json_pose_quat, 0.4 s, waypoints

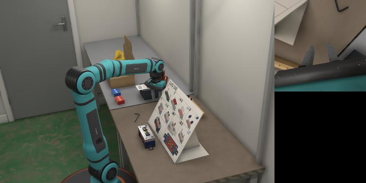R 393 341 101, 0 0 -100, -86 51 0, 36. Base. Camera 360 -1512 1108, -4 89 -46, 100 1 -6
{"arm": {"position": [0.393, 0.341, 0.101], "rotation": [0.002, 0.496, -0.868, 0.002], "gripper": 0.036}, "base": [0.000, 0.000, 0.000]}

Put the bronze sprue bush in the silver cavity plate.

{"arm": {"position": [0.489, 0.382, 0.059], "rotation": [0.003, 0.592, -0.806, 0.001]}}
